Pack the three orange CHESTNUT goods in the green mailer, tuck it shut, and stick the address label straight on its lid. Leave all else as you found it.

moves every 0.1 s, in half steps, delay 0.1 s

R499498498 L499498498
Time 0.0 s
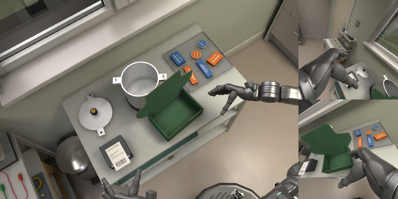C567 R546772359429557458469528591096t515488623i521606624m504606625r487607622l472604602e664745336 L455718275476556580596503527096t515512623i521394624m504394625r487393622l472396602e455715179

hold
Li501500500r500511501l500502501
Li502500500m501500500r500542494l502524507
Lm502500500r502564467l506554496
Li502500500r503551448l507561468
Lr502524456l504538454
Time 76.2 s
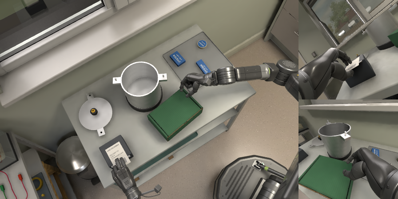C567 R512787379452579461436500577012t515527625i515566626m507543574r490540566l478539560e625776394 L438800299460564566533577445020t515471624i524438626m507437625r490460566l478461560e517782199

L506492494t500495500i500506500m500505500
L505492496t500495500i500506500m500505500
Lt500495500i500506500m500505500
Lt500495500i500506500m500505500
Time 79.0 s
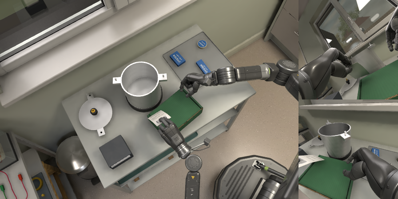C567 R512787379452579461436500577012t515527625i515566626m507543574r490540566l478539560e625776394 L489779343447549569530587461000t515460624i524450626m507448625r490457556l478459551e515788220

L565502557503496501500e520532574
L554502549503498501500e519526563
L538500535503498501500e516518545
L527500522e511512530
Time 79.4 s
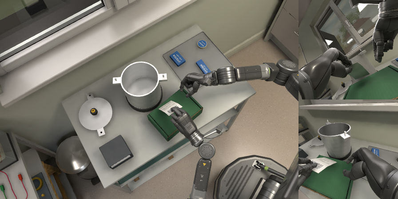C567 R513787379452579461436500577012t515527625i515566626m507543574r490540566l478539560e625776394 L501779355445547569530588463000t515460624i524450626m507448625r490457556l478459551e518795235

L513498508
hold
L499498498
hold
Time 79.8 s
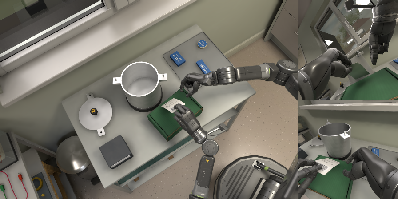C567 R513787379452579461436500577012t515527625i515566626m507543574r490540566l478539560e625776394 L504779357445547569530588463000t515460624i524450626m507448625r490457556l478459551e520796239

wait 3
L499498496
hold
hold
L501498497
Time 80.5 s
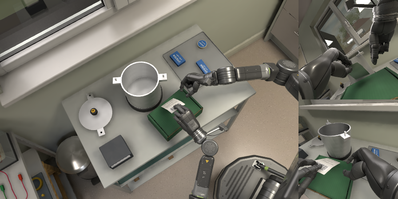C567 R513787379452579461436500577012t515527625i515566626m507543574r490540566l478539560e625776394 L503779357445547569530588463000t515460624i524450626m507448625r490457556l478459551e520796239

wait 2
L501504497502498499500
L501512497506494498500
L505522496507492495500
R499498498 L508528493506492494500
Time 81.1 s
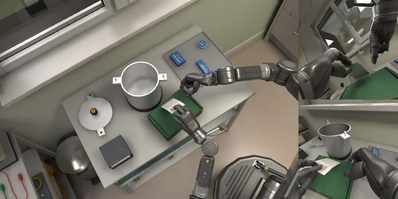C567 R513787379452579461436500577012t515527625i515566626m507543574r490540566l478539560e625776394 L503780356444547569530588464000t515460624i524450626m507448625r490457556l478459551e521798239

R494500494 L511532490502494493500
R486502484503500501500 L510536486497496491500
R473506473 L510534486492498490500e506504492
R461512463503500503500 L510532486490498489500e499498492
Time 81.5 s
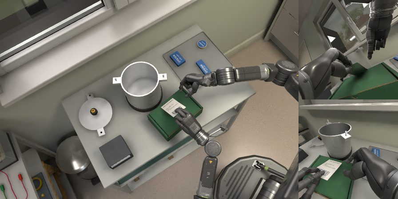C567 R511787378452579461436499577012t515527625i515566626m507543574r490540566l478539560e623777393 L505788355444549567537587468000t515460624i524450626m507448625r490457556l478459551e526802238

R450518456503500503500 L507528491488500490500
R450526454505502502500e451512471 L506524494488500490500m499506497
R458528460 L502516495490500491500
R468528471 L503510497494500494500
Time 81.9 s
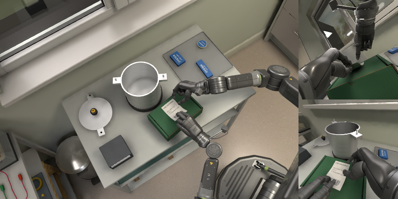C567 R502791370451579463436497577012t515527625i515566626m507543574r490540566l478539560e614779388 L506794353447558562543581461000t515460624i524450626m506448625r490457556l478459551e525802237

R481528481 L501504497495500498500
R492526490
R498522494
R501514497
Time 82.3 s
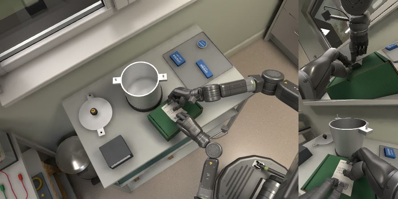C567 R497797366451579464437496577012t515527625i515566626m507543574r490540566l478539560e610782385 L506796352449562560546578458000t515460624i524450626m506448625r490457556l478459551e525802237

R502514499 L502498499
R502516499
Rt498499500
Rt497499500
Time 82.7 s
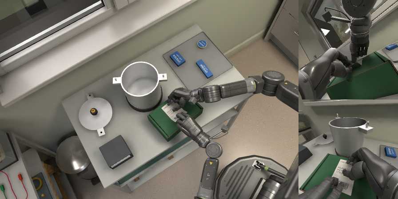C567 R497798366450578464437495577012t517528624i515566626m507543574r490540566l478539560e611783384 L506797352449562560546578458000t515460624i524450625m506448625r490457556l478459551e525801237

Ri499501499
hold
Rt496499500
L501496497t501495499i499503499m500503499
Rt497502500i500499500l501500499 L501494497t501500500i500501500m500501500
Rt499507498i501494499m500500498r500500498l501501498 Lt500501500i500499500m500499500
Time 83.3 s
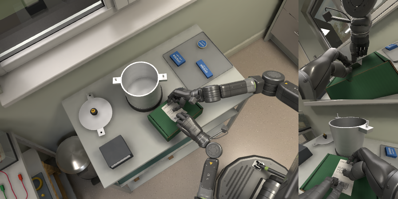C567 R497798366450578463437496577012t517528624i515566625m507543574r490540566l478539560e611783384 L506797352449562560546578458000t515461624i524450626m506448625r490457556l478459551e525802237

R499514498499500496500t499508498i501493499m500500497r500500497l501501497 Lt500502499i500498500m500498499
R499514498495500493500m500500497 L502496499t500502499i500496500m500497499
R501512497493500492500m500500497r500500497l501500497 L502494499t500502500i500496500m500496500
R502512495492500490500t499501500m500500497r500500497 Lt500508500i501485500m500491501r500502504l500500502
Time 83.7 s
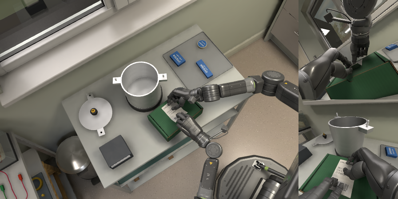C567 R496799367451578462437497577004t517534623i516562624m507543571r490540563l479540557e610782384 L506796353449562560546578458000t514464624i523451625m506446624r490457556l478459551e525801237

R504512494493500492500t499492502i499505501m500500502r500500502l500500502 L501494497t501512500i501484501m500490501l500501503
R504512494496500495500i498506502m500500502r500500504 L501494497t501512500i501486500r500502507l501502506
R504512494504500501500i497507502r500501504 Lt502508500i500494499m500496500l500501503
R504512494510500503500i497507502m500500502r500500502l500500502 Lt501507500l500500502
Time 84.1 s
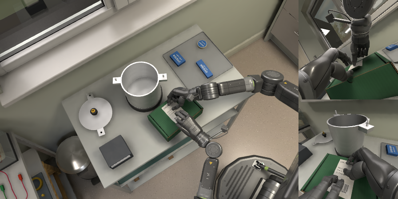C567 R496798367453578459437502577008t516530624i516562624m507543571r490540564l479539558e610782384 L506796353449562560546579458022t515473624i524436626m506436625r490459560l478460554e525801237

R504512494511500507500t499498501i497508502 Lr500500502l500500502
R503512497511500507500t499497501m500500502 Lr500500502
R504512499508500506500i498508501m499501502 Lt501505501
R501514497505500502500t497496500 Lt501504501r500500502l500500502
